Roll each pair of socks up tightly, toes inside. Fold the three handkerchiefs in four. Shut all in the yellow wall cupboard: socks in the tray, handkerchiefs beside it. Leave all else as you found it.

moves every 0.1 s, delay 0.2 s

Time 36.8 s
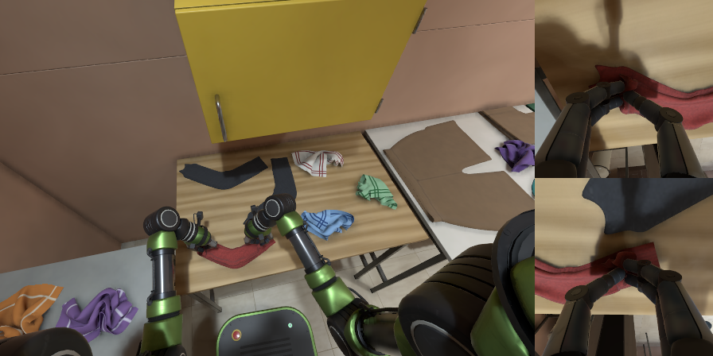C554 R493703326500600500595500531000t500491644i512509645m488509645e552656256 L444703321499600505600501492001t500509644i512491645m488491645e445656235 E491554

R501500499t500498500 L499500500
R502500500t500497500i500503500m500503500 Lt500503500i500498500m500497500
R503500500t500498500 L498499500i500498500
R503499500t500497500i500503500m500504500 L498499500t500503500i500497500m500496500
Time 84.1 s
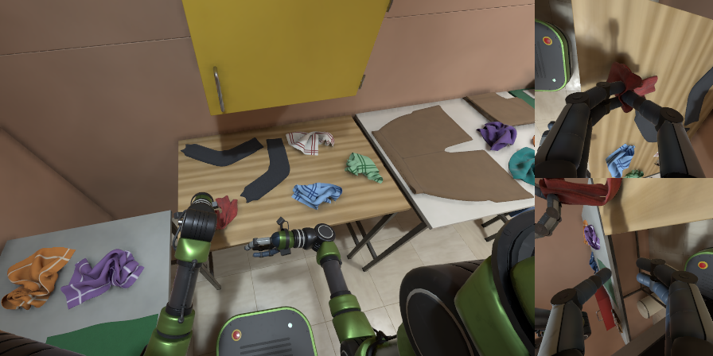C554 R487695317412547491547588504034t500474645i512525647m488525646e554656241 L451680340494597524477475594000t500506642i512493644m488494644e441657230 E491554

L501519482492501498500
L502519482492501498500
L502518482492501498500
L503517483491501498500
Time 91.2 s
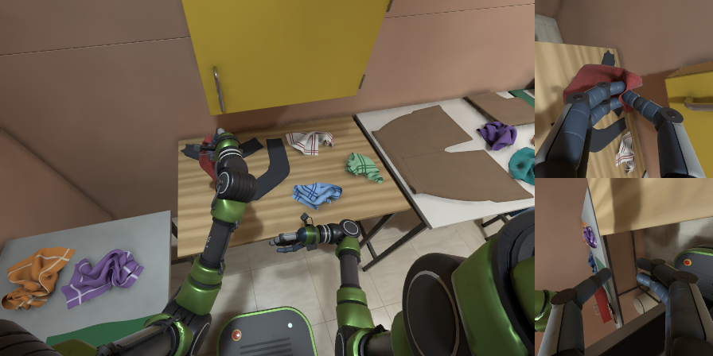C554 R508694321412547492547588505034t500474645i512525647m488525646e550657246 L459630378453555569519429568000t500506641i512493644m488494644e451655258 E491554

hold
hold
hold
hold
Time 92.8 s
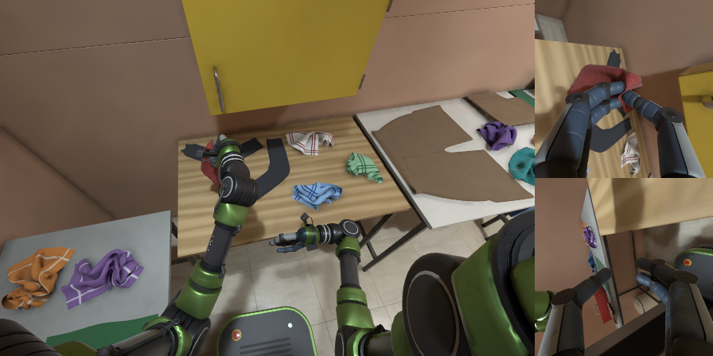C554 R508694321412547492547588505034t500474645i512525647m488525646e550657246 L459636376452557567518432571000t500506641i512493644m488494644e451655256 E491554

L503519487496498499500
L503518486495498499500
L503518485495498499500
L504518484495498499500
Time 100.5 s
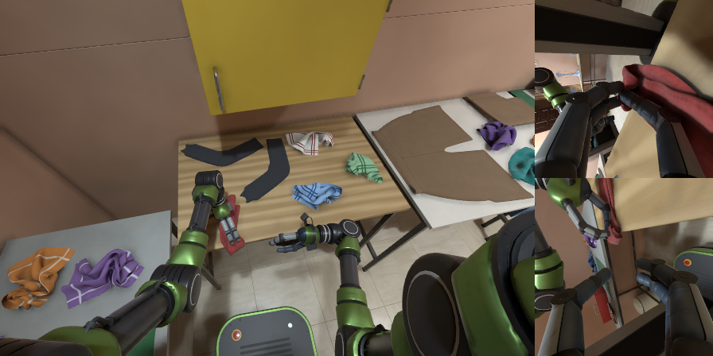C554 R508695321412547492547588505034t500474645i512525647m488525646e550657246 L469703329541549423478587543000t500504641i512492645m488492645e445648279 E491554

L498498502509500505500
L498497502510500506500
L498496502511500506500
L498496502512500507500
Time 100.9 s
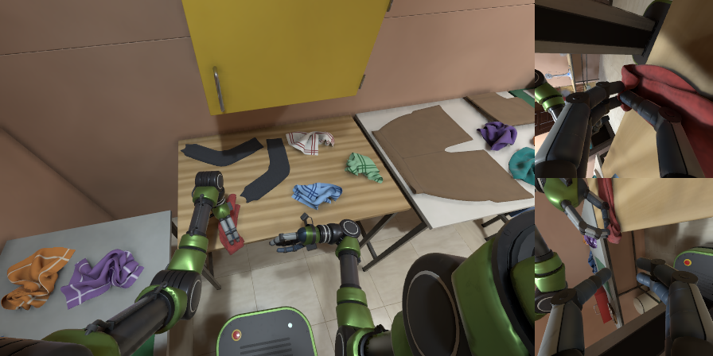C554 R508694321412547492547588505034t500474645i512525647m488525646e550657245 L469703329539557427474582550000t500504641i512492645m488492645e446650275 E491554

L499497501514500507500
L499498501515500507500t500482489i500519491m500518491
L499500501515500508500t500487493i500514493m500513494
L498500501515500508500t500492497i500510496m500509496
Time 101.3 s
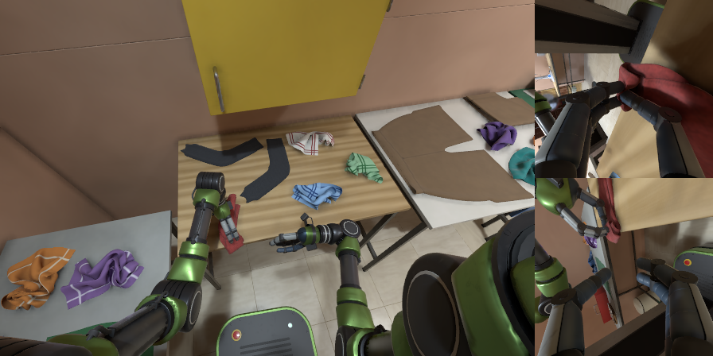C554 R508694321412547492547588505034t500474645i512525647m488525646e550657245 L468702330534569436468572562000t500504641i512492645m488492645e446652270 E491554

L499500501515500508500t500496499i500507498m500506498
L499500501516500508500t500497499i500506498m500505498
L499500501517500509500t500502501i500502499m500501499
L500500500518500509500t500507502i500497500m500497500
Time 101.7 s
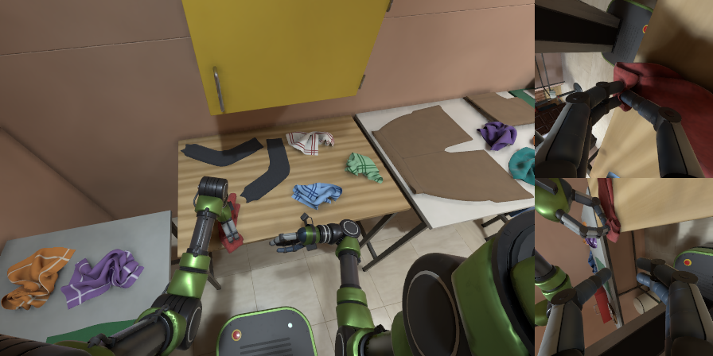C554 R508694321412547492547588505034t500474645i512525647m488525646e550657245 L468703331527582449462557573000t500505642i512491646m488492646e446654262 E491554

L500501500518500510500t500508503i500496501m500495501
L500501499519500510500t500510503i500493501m500493502
L499500500519500510500t500506502i500494501m500495501
L499500499519500510500t500503500i500495500
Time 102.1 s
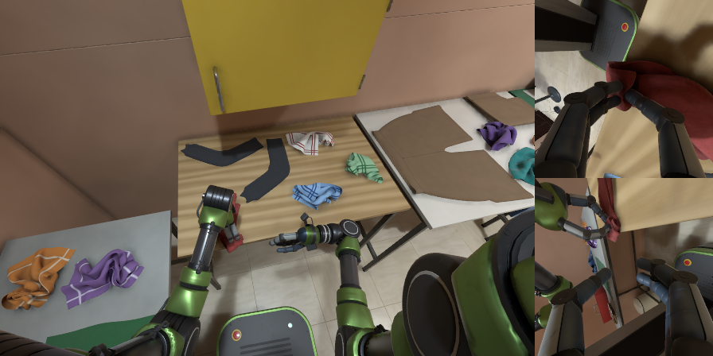C554 R508694321412547492547588505034t500474645i512525647m488525646e550657246 L467703332517593467457537582006t500512645i512489646m488488646e446656254 E491554

L500499499520500510500i500497500m500499500
L501499498520500511500t500502500i500496500m500498500
L501498498521500511500t500502500m500498500
L500498498521500511500m500498500
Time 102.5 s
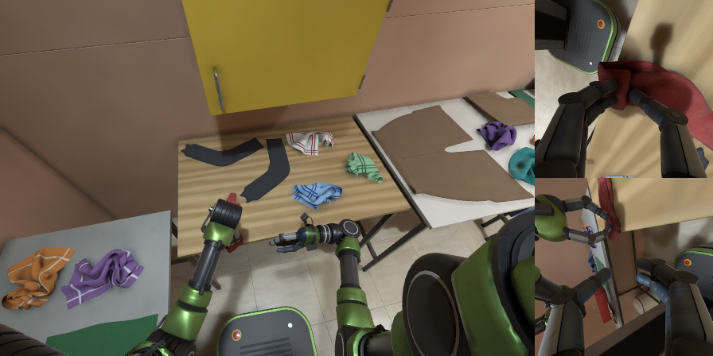C554 R508694321412547492547588505034t500474645i512525647m488525646e550657246 L467703333506599489454513588015t500516645i512483647m488485647e444657244 E491554

L500498498521500511500
L500499498517500509500
L500500498511500505500i500501500
L500501499
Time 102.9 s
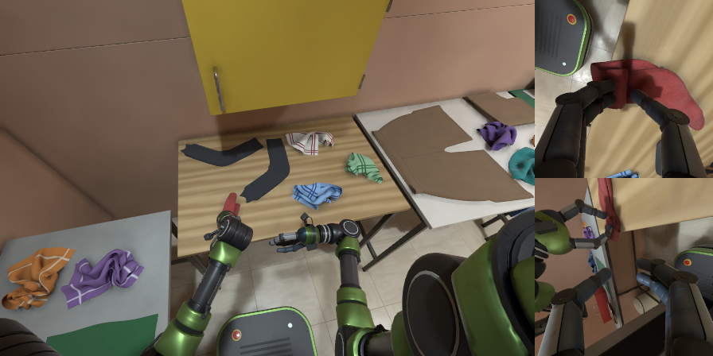C554 R508694321412547492547588505034t500474645i512525647m488525646e550657246 L467702333494599512454486588020t500518645i512480647m488482647e441657235 E491554

Li500502500
hold
hold
Li500501500
Lt500499500i500502500m500502500
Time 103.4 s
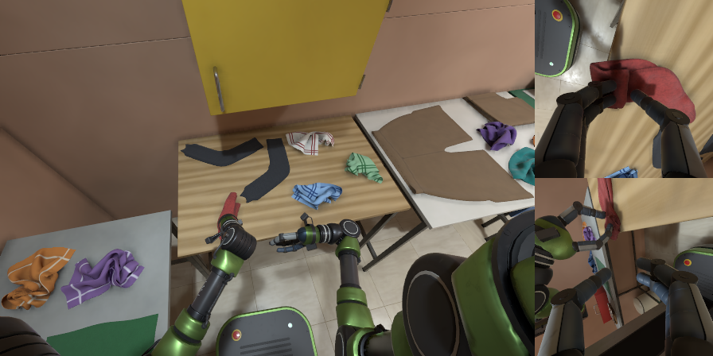C554 R508694321412547492547588505034t500474645i512525647m488525646e550657246 L467702333491598519454479587019t500518645i512482646m488483647e439657232 E491554

L500500497505500503500t500497499m500502499
L502500495512500507500t500498500m500501500
L503500493518500510500t500497499i500502500m500502500
L503500493521500512500t500491497i500507498m500507498
L503500492521500512500t500498500i500503500m500503500
L504500493521500511500t500493497i500506498m500505498
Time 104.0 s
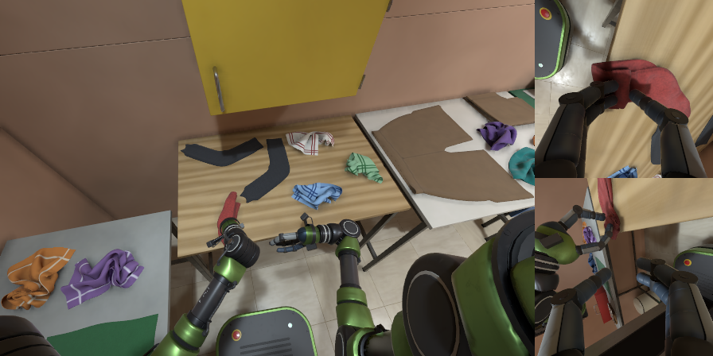C554 R508695321412547492547588505034t500474645i512525647m488525646e550657246 L467702332485595529456468584014t500516645i512485646m488485646e437657229 E491554

L503500495513501506500t500483491i500514494m500513494
L502501497501501500500t500472483i500522489m500522489
L501501499492500496500
L500501499487500493500
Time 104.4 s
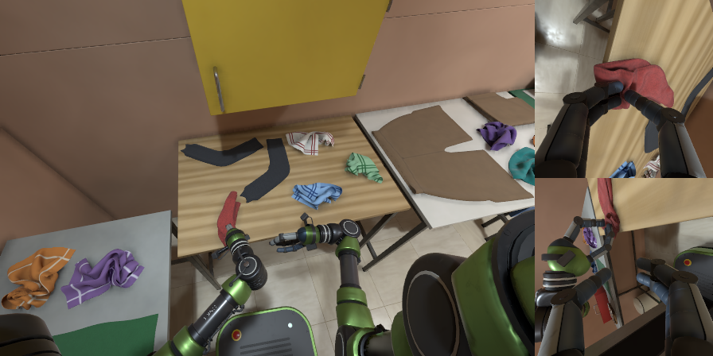C554 R508694321412547492547588505034t500474645i512525647m488525646e550657246 L468702331474584549461445574000t500506641i512493644m488492644e432656227 E491554

L500501500484500492500t500479487i500518491m500518491
L499500501483500491500
L498500502482500491500
L498501502481500490500
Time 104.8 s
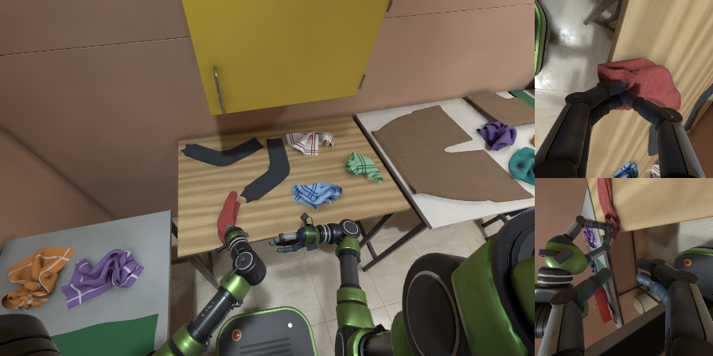C554 R508694321412547492547588505034t500474645i512525647m488525646e550657246 L468703330480590538458456580000t500504640i512494643m488494643e434656227 E491554

L498501503481500490500
L498501502481500490500m500519491
L499500502481500490500
L499501502482500490500
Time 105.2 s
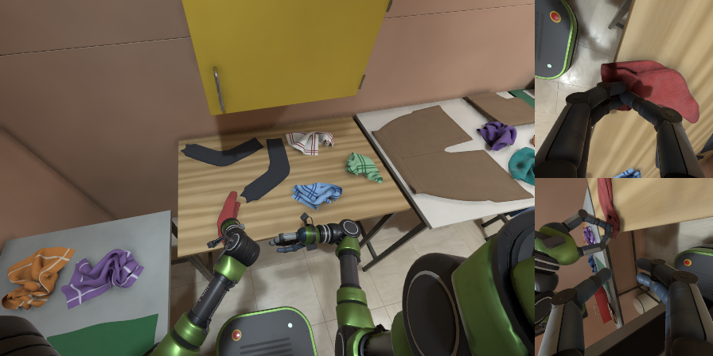C554 R508694321412547492547588505034t500474645i512525647m488525646e550657246 L468703331490598518455479587000t500504641i512494644m488494643e438657231 E491554

L499500501486500492500i500518490
Lt500478486
L500500499
L500500499
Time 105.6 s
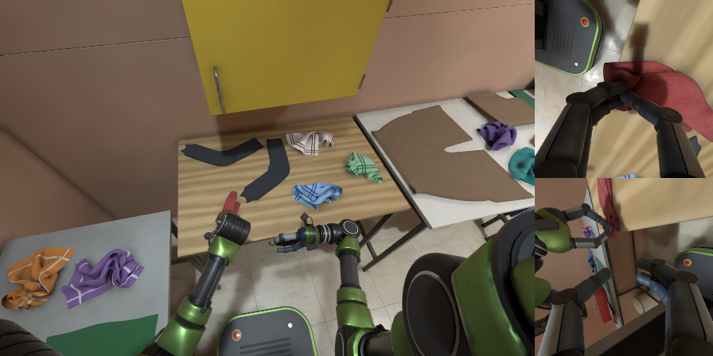C554 R508695321412547492547588505034t500474645i512525647m488525646e550657246 L468704331501600498454502589000t500504641i512494644m488494644e442657238 E491554

Li500519490
hold
L500500499499500500500
L500500498496500498500
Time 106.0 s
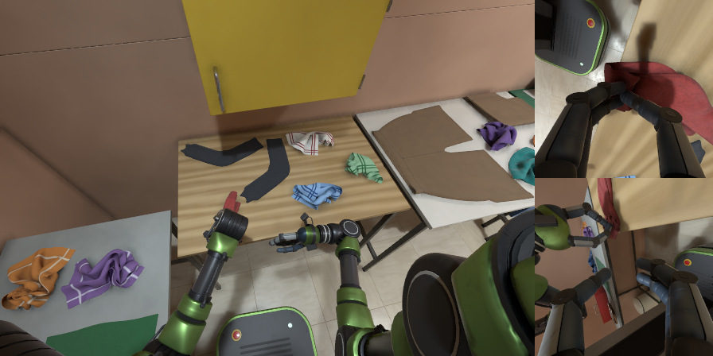C554 R508694321412547492547588505034t500474645i512525647m488525646e550657246 L468704331502600495454505589000t500504641i512494644m488494644e443657239 E491554

L501499497493500497500t500482490i500516492m500516492
L501499497492500495500t500487494i500512495m500512495
L501499497491500495500t500489495i500510496m500510496
L501498498491500495500t500496498i500505498m500505498
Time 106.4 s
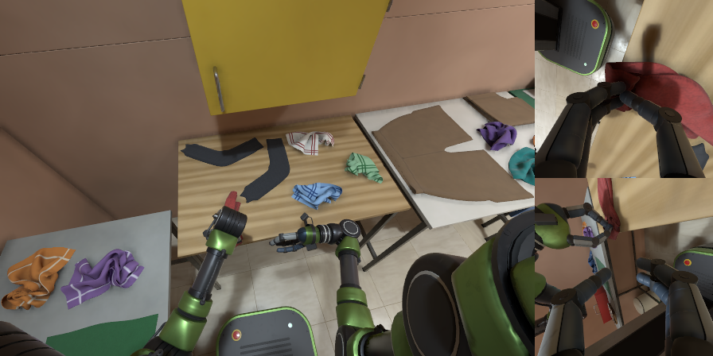C554 R508694321412547492547588505034t500474645i512525647m488525646e550657246 L468704331504599490454511588000t500503641i512494644m488494644e443657240 E491554

L501498498491500496500t500507503i500496501m500496501
L500498498492500496500t500512504i500492502m500492502
L500498498492500496500t500514504i500490502m500490502
L500499498492500496500t500513503
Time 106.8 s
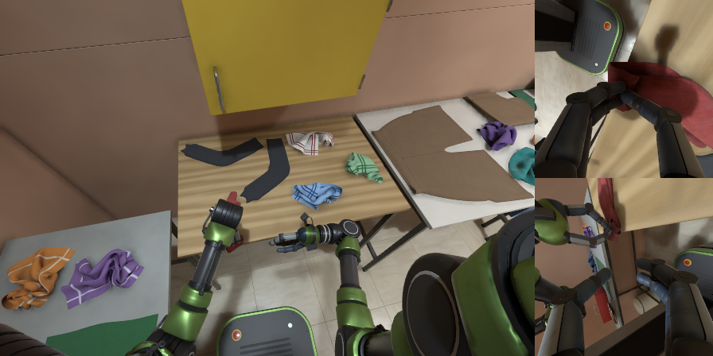C554 R508694321412547492547588505034t500474645i512525647m488525646e550657246 L469703330510598480455522587000t500506642i512492645m488492645e445657244 E491554

L501499498492500495500t500511502i500494501m500494501
L501498498492500496500t500508501m500497500
L501498498493500496500t500508500i500496500m500496500
L501498496
